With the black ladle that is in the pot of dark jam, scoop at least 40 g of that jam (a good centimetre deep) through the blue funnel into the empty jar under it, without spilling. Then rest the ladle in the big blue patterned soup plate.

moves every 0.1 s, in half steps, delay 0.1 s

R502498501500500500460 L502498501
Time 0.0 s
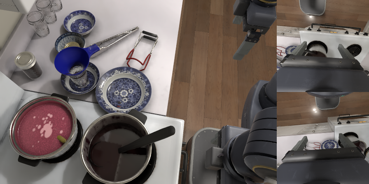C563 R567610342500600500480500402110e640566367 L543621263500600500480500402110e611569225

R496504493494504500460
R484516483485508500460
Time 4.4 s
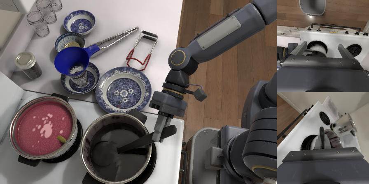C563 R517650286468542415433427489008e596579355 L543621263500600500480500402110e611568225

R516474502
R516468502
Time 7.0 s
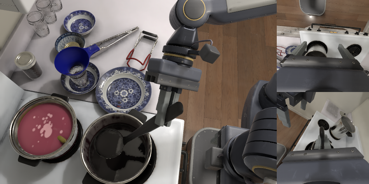C563 R515610285479552417416448489008e605574348 L543621263500600500480500402110e611569225

hold
hold
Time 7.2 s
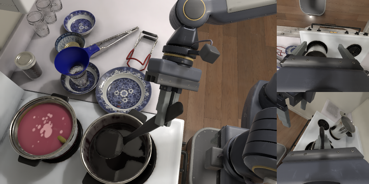C563 R515610285479552417416448489008e605574348 L543621263500600500480500402110e611569225

hold
hold
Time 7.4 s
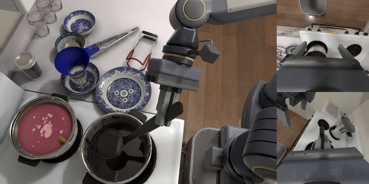C563 R515610285479552417416448489008e605574348 L543621263500600500480500402110e611569225

hold
hold
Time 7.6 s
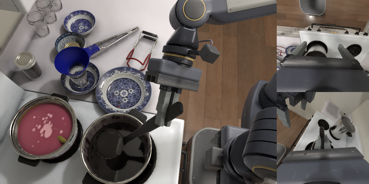C563 R515610285479552417416448489008e605574348 L543621263500600500480500402110e611569225

hold
hold
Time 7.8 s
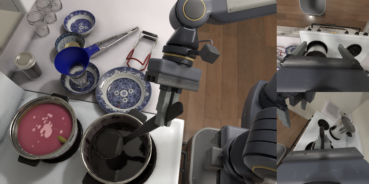C563 R515610285479552417416448489008e605574348 L543621263500600500480500402110e611569225

hold
hold
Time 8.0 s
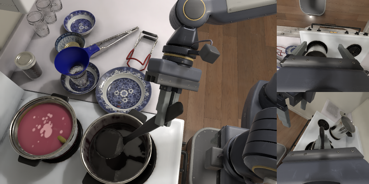C563 R515610285479552417416448489008e605574348 L543621263500600500480500402110e611569225

hold
hold
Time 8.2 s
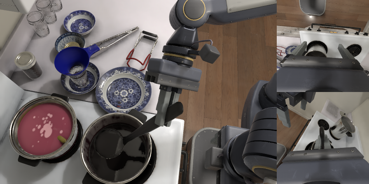C563 R515610285479552417416448489008e605574348 L543621263500600500480500402110e611569225

hold
hold
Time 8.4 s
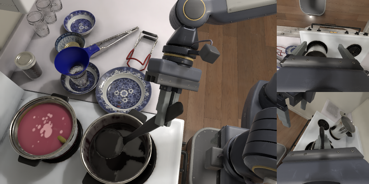C563 R515610285479552417416448489008e605574348 L543621263500600500480500402110e611569225

hold
hold
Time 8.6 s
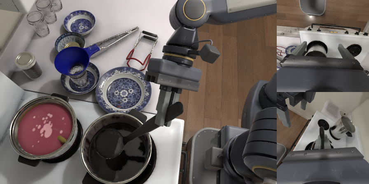C563 R515610285479552417416448489008e605574348 L543621263500600500480500402110e611569225

hold
hold
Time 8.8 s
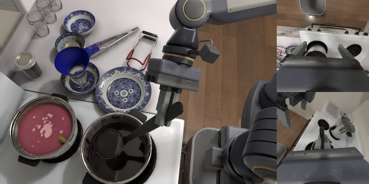C563 R515610285479552417416448489008e605574348 L543621263500600500480500402110e611569225

hold
hold
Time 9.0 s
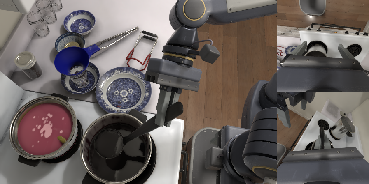C563 R515610285479552417416448489008e605574348 L543621263500600500480500402110e611569225

hold
hold
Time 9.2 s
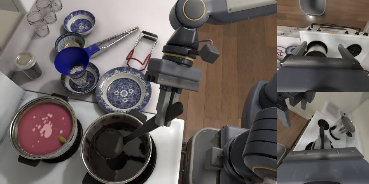C563 R515610285479552417416448489008e605574348 L543621263500600500480500402110e611569225

hold
hold
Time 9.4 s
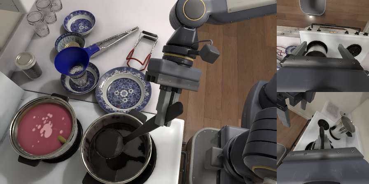C563 R515610285479552417416448489008e605574348 L543621263500600500480500402110e611569225

hold
hold
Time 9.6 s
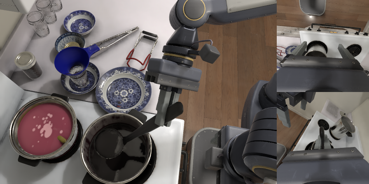C563 R515610285479552417416448489008e605574348 L543621263500600500480500402110e611569225

hold
hold
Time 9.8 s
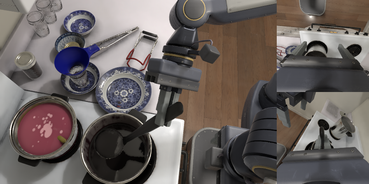C563 R515610285479552417416448489008e605574348 L543621263500600500480500402110e611569225

hold
R498492508500502500500
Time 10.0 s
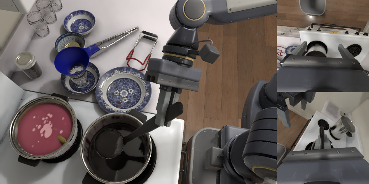C563 R515610285479552417416448489008e605574348 L543621263500600500480500402110e611569225

R491488518500506500500
R481482532499510502500
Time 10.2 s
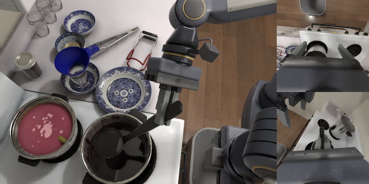C563 R514610286477552418415448491008e605574348 L543621263500600500480500402110e611569225

R474478543499514504500
R466474553499516502500
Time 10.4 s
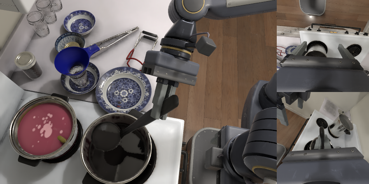C563 R511607291473552419415448495008e605574350 L543621263500600500480500402110e611569225

R463476554499518502500
R460480558499520502500
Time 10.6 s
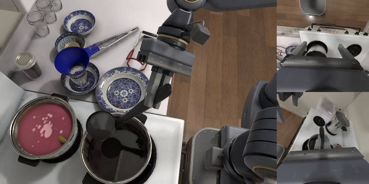C563 R508606295470552420415448499008e605574350 L543621263500600500480500402110e611569225

R460484558499520502500
R455490563499520502500
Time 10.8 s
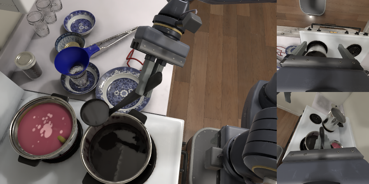C563 R503604302462552423415448506008e603575351 L543621263500600500480500402110e611569225

R449494569499522502500
R443496576499524502500
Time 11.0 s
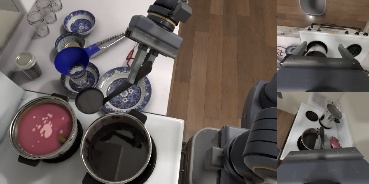C563 R497603309456552427416448513008e601576353 L543621263500600500480500402110e611569225

R440494581499526502500
R434496586501528502500
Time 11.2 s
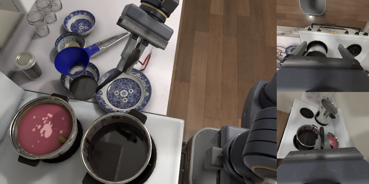C563 R492603316451552430417448519008e600577353 L543621263500600500480500402110e611569225

R435496582501526502500
R439498575499524502500e454534502
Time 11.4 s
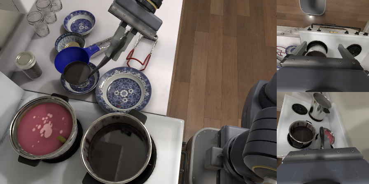C563 R483603327443552436420448528008e594581355 L543621263500600500480500402110e611569225

R445498568499522502500e456536503
R461496548499516502500e467528506
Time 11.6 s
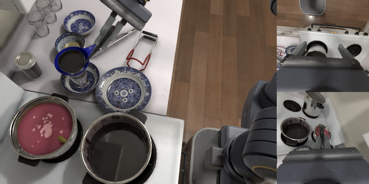C563 R477603334439552441422448535008e590585355 L543621263500600500480500402110e611569225

R474496535499512502500
R490496516
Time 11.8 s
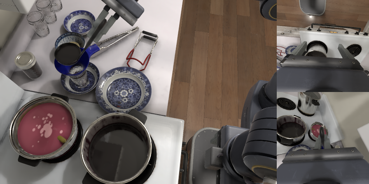C563 R474603338436552444424448539008e587587356 L543621263500600500480500402110e611569225

hold
hold
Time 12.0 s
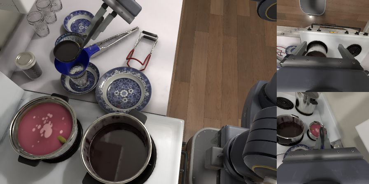C563 R473603338435552444424448539008e587587356 L543621263500600500480500402110e612569225

R504496499502500501500
hold
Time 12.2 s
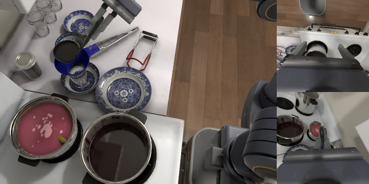C563 R473603338436552444424448539008e587587356 L543621263500600500480500402110e611569225

hold
R502498501
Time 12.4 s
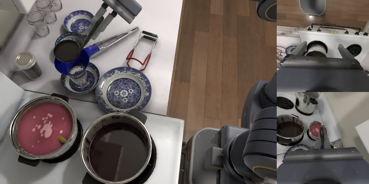C563 R473603338436553444424448539008e587587356 L543621263500600500480500402110e611569225

hold
hold
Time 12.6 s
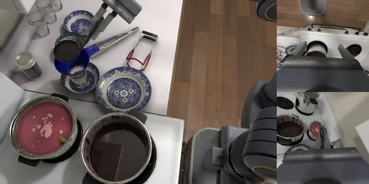C563 R473603338436553444424448539008e587587356 L543621263500600500480500402110e611569225

hold
hold
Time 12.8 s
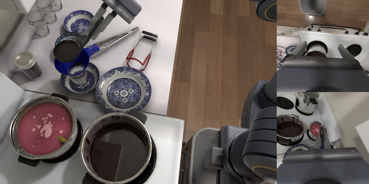C563 R473603338436553444424448539008e587587356 L543621263500600500480500402110e611569225

hold
hold
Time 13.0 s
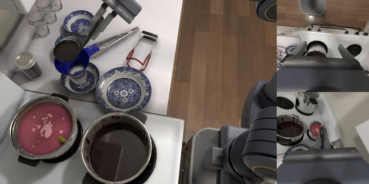C563 R473603338436553444424448539008e587587356 L543621263500600500480500402110e611569225

hold
hold
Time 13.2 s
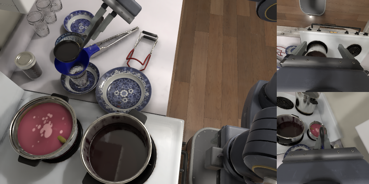C563 R473603338436553444424448539008e587587356 L543621263500600500480500402110e611569225

hold
hold
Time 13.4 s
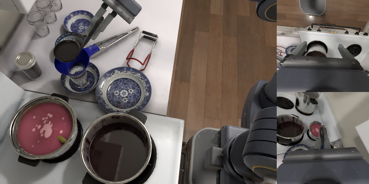C563 R473603338436553444424448539008e587587356 L543621263500600500480500402110e611569225

hold
hold
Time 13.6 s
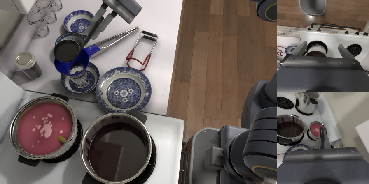C563 R473603338436553444424448539008e587587356 L543621263500600500480500402110e611569225

hold
hold
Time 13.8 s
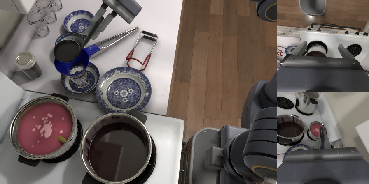C563 R473603338436553444424448539008e587587356 L543621263500600500480500402110e611569225

hold
hold
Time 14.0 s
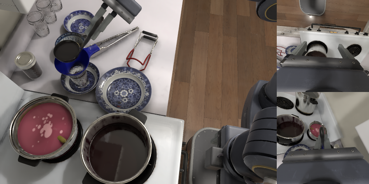C563 R473603338436553444424448539008e587587356 L543621263500600500480500402110e611569225

hold
hold
